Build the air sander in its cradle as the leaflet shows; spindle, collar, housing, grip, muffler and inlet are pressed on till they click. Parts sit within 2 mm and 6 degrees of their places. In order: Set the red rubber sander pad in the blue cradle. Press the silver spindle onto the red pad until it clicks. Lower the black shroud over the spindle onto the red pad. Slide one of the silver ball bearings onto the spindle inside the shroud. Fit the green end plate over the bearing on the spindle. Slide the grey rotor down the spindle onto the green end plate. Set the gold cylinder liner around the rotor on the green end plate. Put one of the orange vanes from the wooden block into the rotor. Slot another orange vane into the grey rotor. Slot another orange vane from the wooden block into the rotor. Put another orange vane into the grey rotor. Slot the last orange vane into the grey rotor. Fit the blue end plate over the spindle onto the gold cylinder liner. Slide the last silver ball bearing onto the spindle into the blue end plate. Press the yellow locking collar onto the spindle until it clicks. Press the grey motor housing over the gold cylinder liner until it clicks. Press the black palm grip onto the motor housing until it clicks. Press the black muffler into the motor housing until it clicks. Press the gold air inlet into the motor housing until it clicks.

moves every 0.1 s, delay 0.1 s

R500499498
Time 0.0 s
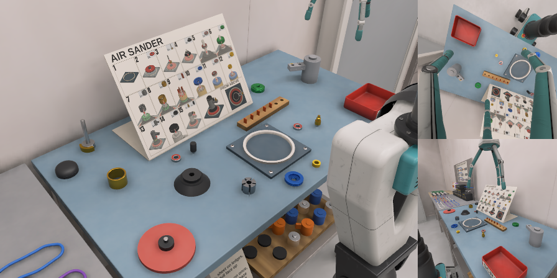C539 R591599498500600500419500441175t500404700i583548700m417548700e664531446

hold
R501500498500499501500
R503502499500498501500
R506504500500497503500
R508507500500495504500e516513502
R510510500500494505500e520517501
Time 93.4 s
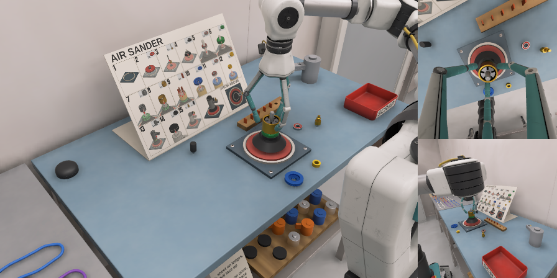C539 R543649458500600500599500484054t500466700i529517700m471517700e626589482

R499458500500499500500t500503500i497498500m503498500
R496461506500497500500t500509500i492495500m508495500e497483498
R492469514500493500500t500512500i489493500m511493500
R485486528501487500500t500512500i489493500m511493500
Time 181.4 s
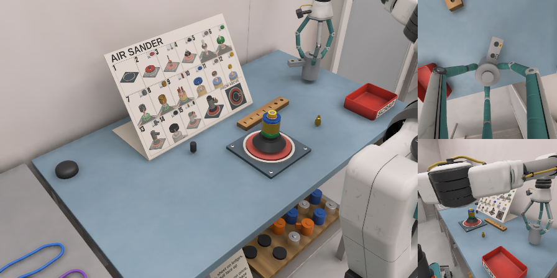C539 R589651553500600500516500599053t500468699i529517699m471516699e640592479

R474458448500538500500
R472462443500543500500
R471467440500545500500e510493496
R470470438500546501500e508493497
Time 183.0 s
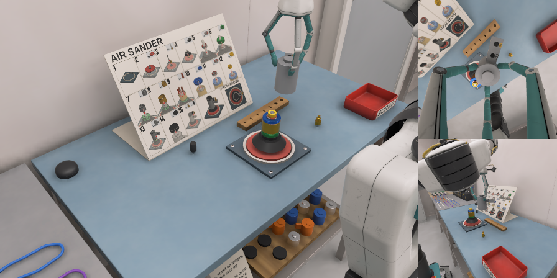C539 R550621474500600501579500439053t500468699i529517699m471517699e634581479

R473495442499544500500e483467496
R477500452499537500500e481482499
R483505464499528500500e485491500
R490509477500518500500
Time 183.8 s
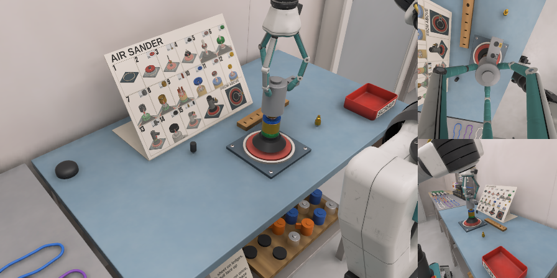C539 R543625457500600500545500411053t500468699i529517699m471517699e626572479

hold
hold
R500499498
hold
Ri484493496
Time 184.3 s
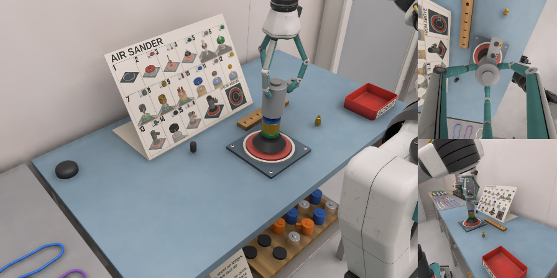C539 R543626457500600500546500411053t500468699i529517699m471517699e626573479

hold
hold
R499501498500500499500
R499504498500499497500
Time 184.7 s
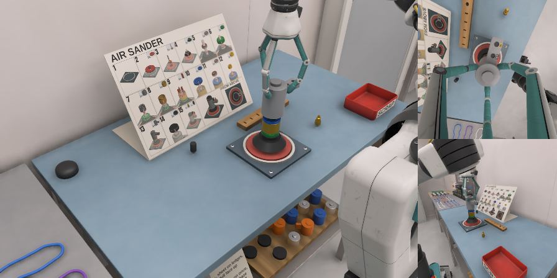C539 R543626457500600500546500411053t500468699i529517699m471517699e626573479

R499507499
R499509499500499497500
R499511499
R500514498501500499500
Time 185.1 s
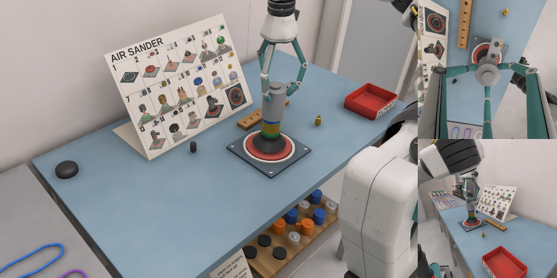C539 R543629458503600500546498411053t500468699i529517699m471517699e624574479

R499520498
R500526498
R500530498
R500530498
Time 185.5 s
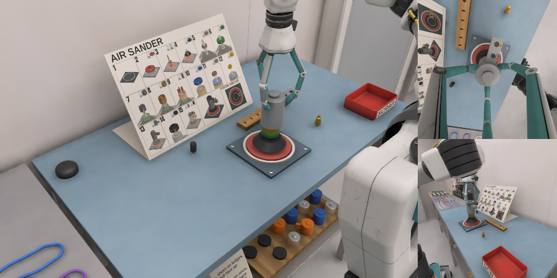C539 R543639458504600501546499411053t500468699i529517699m471517699e625577480

R500525498
R500519498
R500512498
R500509498e504503500
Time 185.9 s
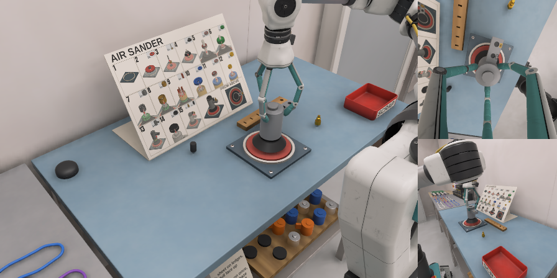C539 R543645458504600501546499411053t500468699i529517699m471517699e625580481

hold
hold
hold
hold
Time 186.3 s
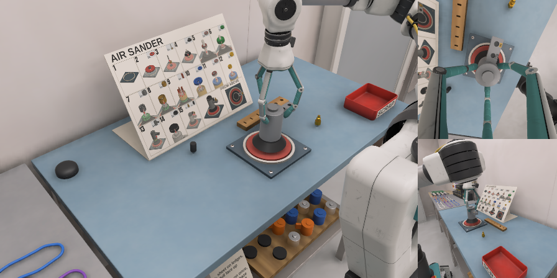C539 R543645458503600501546499411053t500468698i529517699m471517699e625580481

R500498498
R500495498
R500494498
hold
hold
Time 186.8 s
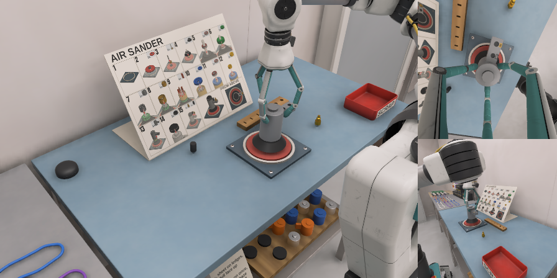C539 R543645458504600501546499411053t500468699i529517699m471517699e625580481

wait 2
R500498498t500505499i492496498m508496498
R500499498t500499500i500499500m501500500
Ri501500500m499500500
Rt500499500i501501500m499501500
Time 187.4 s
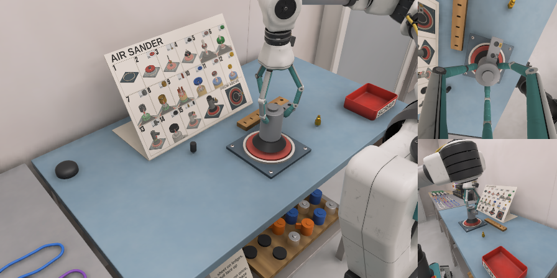C539 R543645458503600501546499411056t500466699i530517700m470517699e625580481

Rt500499500i501502500m498501500
Rt500498500i502502500m498502500
Rt500497500
Rt500498500
Rt500498500i501500500m499501500
Rt500499501i501500500
Rt500499501
Rt500499501
Rt500499500m499500500
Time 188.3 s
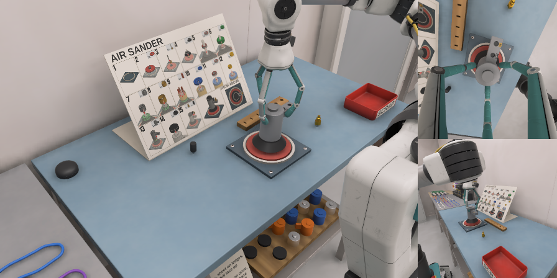C539 R543645458504600501546499411064t500461699i533519700m467519699e625580481

R500499499
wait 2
R500490499
R500480499
R499469499
R497463499t500497500i503502500m497502501
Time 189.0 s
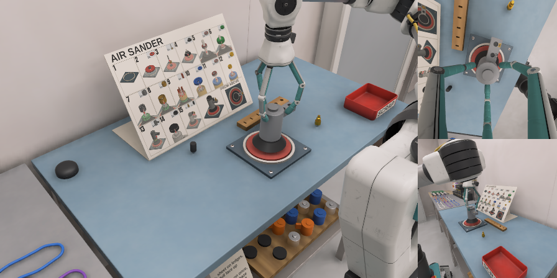C539 R543640458504600501546499411064t500461699i533519700m467519699e625578480

R487463501500499500500
R476468505m498501500
R459475510500497501500e466486499
R446481514500497501500e455486498
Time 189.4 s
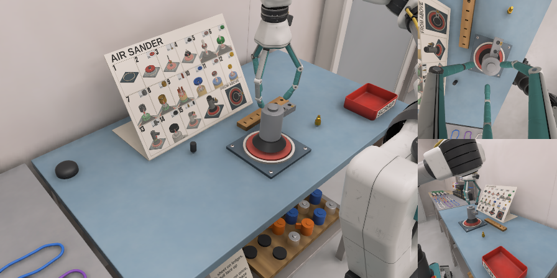C539 R537630459503600500547499412070t500458699i536521700m464521699e619573480

R438488516500496501500
R434492517500495502500
R433497518500495502500
R432500518500495502500
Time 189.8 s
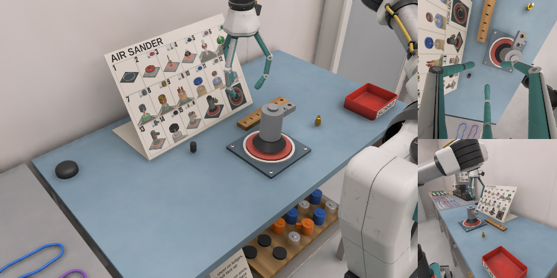C539 R516627465503600499552498414070t500458699i536521700m464521699e601570478

R433502518501496502500
R435503517501496502500
R444504514501496502500
R455504511
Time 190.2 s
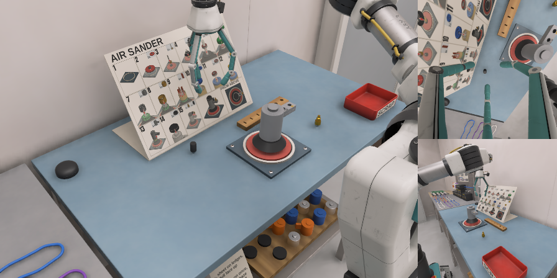C539 R495628470502600499556498417070t500458699i536521700m464521699e582571474

R471503507501498502500
R485501503
hold
hold
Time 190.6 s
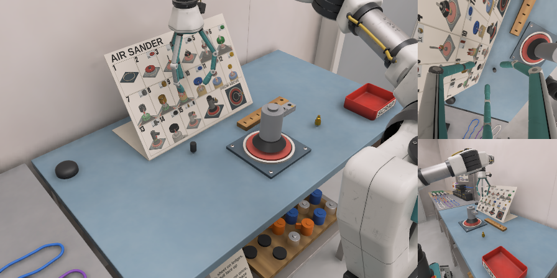C539 R488629472500600499557499418070t500458699i536521700m464521699e576572472

hold
hold
B500507500
B501518501
B503531501
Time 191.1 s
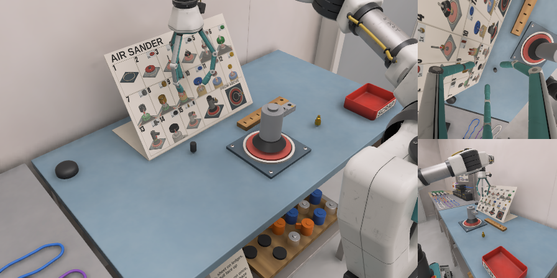C539 R487629472499600499557500418070t500458699i536521700m464521699e573572470

B503542501
B504552502
B504558503
B505562502
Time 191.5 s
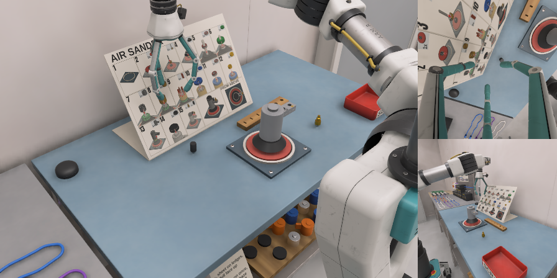C539 R470629459500600500558500418070t500458699i536521700m464521699e554571456

B505563502
B505562503
B504559503
B504553502
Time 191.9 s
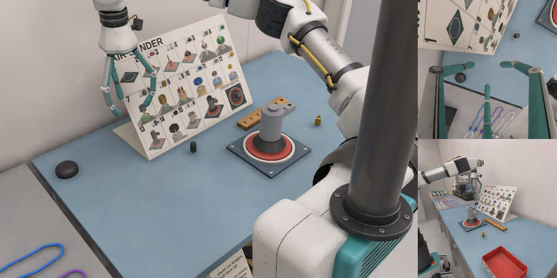C539 R447629442500600500558500419070t500458699i536521700m464521699e533572441

B503545502
B503535502
B502524501
B501511500
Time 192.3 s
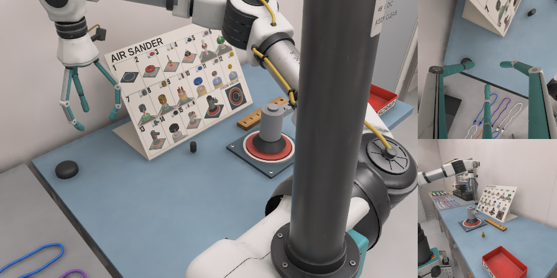C539 R432629430500600500559500419070t500458699i536521700m464521699e521572432

hold
hold
hold
hold
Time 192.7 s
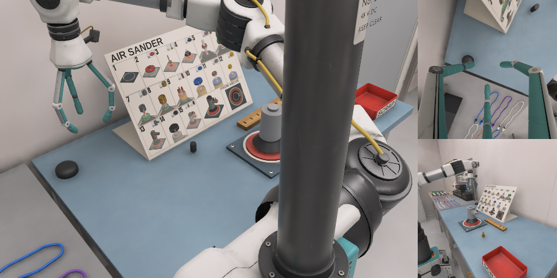C539 R432629431500600500559500419070t500458699i536521700m464521699e521572431

hold
hold
hold
hold
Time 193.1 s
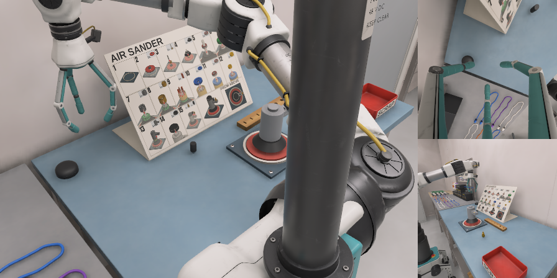C539 R431629430500600500559500419070t500458699i536521700m464521699e519572431

hold
R492505501
R482512503
R470524507
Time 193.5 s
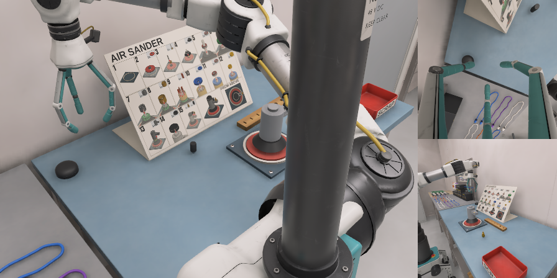C539 R430630430500600500559500419070t500458699i536521700m464521699e518573430

R460533510
R456543511
R457549511
R464553510
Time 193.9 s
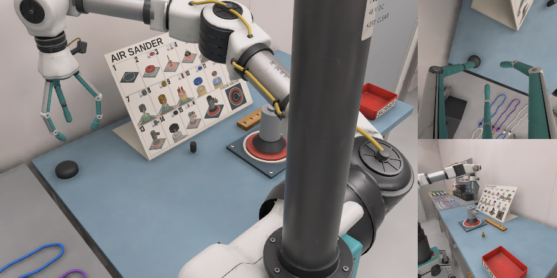C539 R418641433500600499559499419070t500458699i536521700m464521699e505580425

R471552508
R480545504
R488536502
R494526500
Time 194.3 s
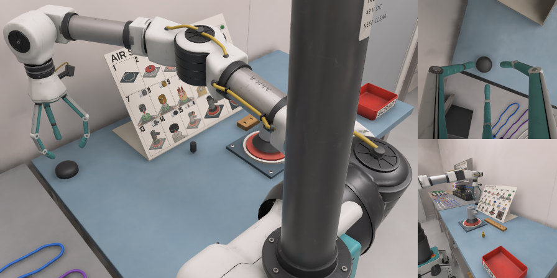C539 R409657436500600499559499419070t500458699i536521700m464521699e497588421

R498519499
R500512499
R500507499
R501504499
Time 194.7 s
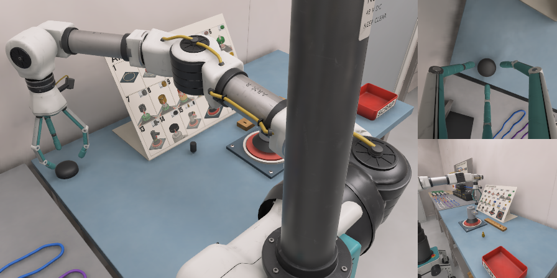C539 R408663436500600500559500419070t500458699i536521700m464521699e497591421

R500503498
hold
hold
hold
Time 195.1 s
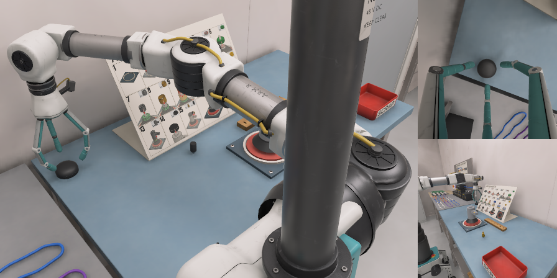C539 R408665436500600500559500419070t500458699i536521700m464521699e497591421

hold
R500502498
R499505497
R498508496
R497510496
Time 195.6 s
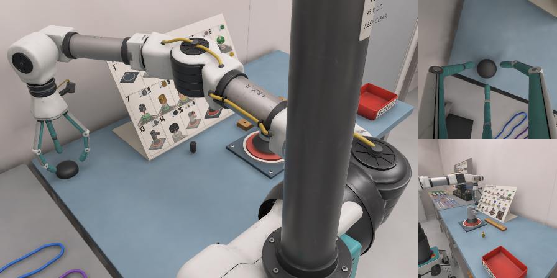C539 R408666436500600500559500419070t500458699i536521700m464521699e496592421

R498513497
R499516498t500503500i498498500m502499500
R500516499t500505500i496497500m504498500
R501514499t500505500
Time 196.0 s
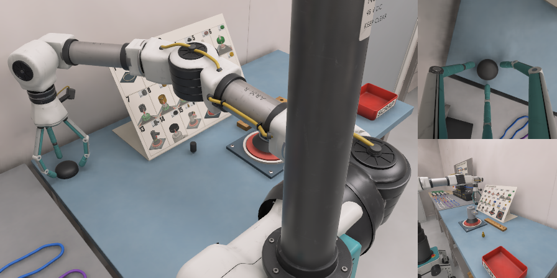C539 R407671436500600500559500419066t500461699i534520700m466520699e496595420

Rt500505500i495498500m504498500
Rt500505500i495498500m504498500
R500500498t500505500i495498500m504498500
Rt500501500i496497500m504497500
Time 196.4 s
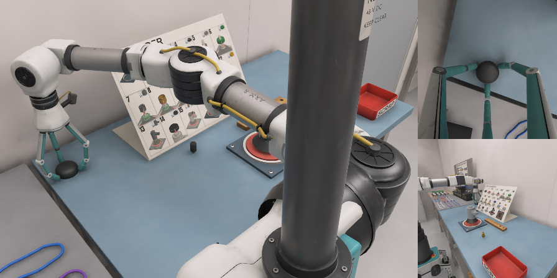C539 R407673436500600500559500419056t500466700i530518700m470517700e496596420

Rt500502499i497498499m502498499
Rt500507499i492495498m507495499
Rt500511497i487492496m512493497
Rt500511498
R501498499m512494497
R502490499i488492497
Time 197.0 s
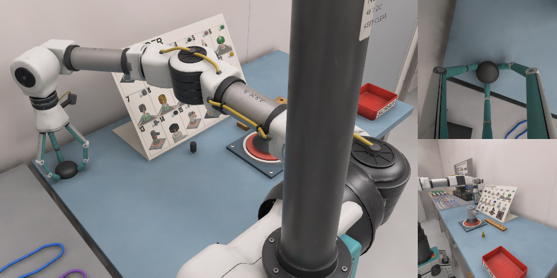C539 R407673436500600500559500419054t500467699i528517699m471517699e496596420

R506479499500499500500
R518467501
R533459503500497500500
R548458505500496500500
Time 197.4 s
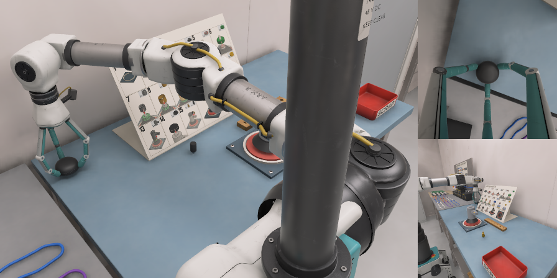C539 R411665436500600500560500420053t500467699i529517699m471517699e501591424

R558459507500496499500
R563463508500496499500
R566467508500495499500
R567470508499495499500
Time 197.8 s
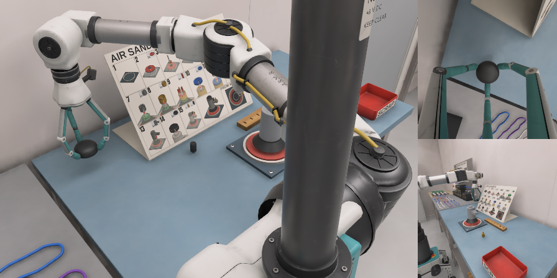C539 R430654440499600501563501423053t500467699i529517699m471517699e520584434

R568473507499495499500
R569474508499495499500e566488514
R569476508499495499500e565492511
R570477508500495499500e567492507
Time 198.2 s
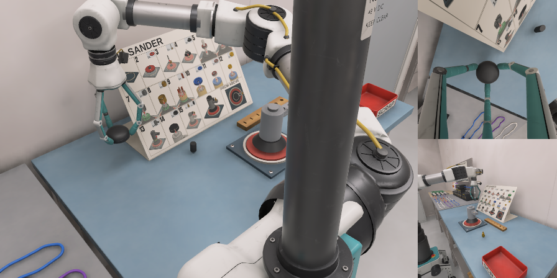C539 R449646443499600500567501426053t500467699i529517699m471517699e541580440

R570479508500495499500
R570479508500495499500
R570480508499495499500
R571481508499494499500
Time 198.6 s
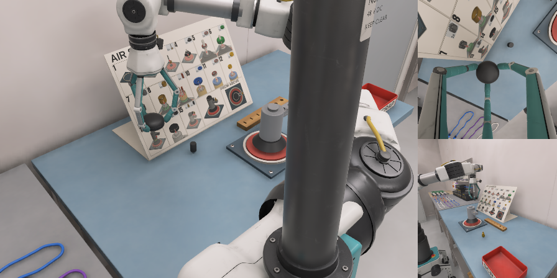C539 R474639447499600500572501430053t500467699i529517699m471517699e563579441

R571482508499494499500
R571483508500495499500
R571484508500495500500
R571485509500495499500
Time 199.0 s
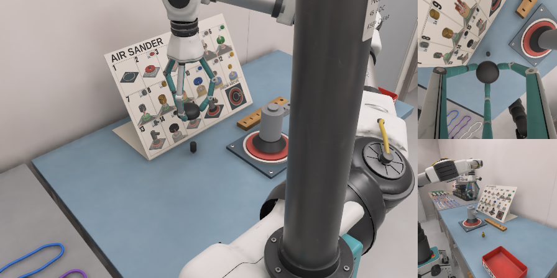C539 R494635450500600500575500434053t500467699i529517699m471517699e583582438

R572486509500495499500
R572487508500495499500e558511476
R571489508500494499500
R570492508500495499500
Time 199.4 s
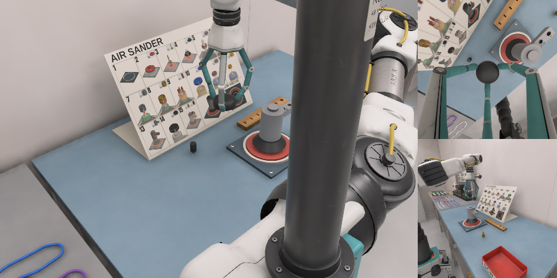C539 R517631454499600500579500438053t500467699i529517699m471517699e602585432

R566494508500495499500
R556498506500496499500
R544501504500497499500
R528505502500498499500
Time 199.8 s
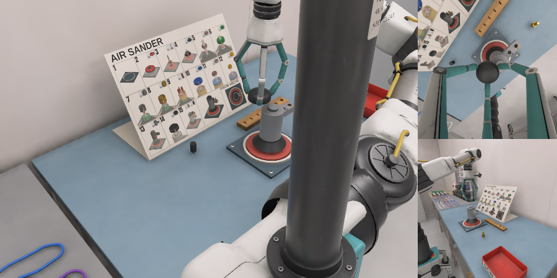C539 R537629457500600500582500443053t500467699i529517699m471517699e615590424

R516507501
R507507500
R503506499
hold
